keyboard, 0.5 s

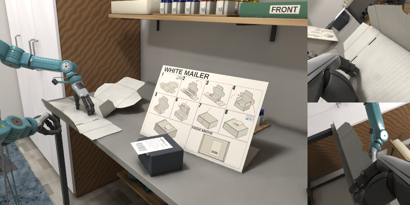R -392 460 934, 43 76 50, -5 -53 85, 0, tips 8 43 120, 22 47 124, 3 52 127. L -335 453 1157, 6 100 3, -73 2 68, 95, tips 15 8 124, 21 -102 125, 4 -102 125. Base. Camera 1269, 1 33 94, 100 -2 0

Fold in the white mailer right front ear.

R> d25 f10 s33 i8 e12 j9 thumb 3 27 -14 index -3 -19 -9 middle 1 -10 -5 L> x2 middle 0 1 0
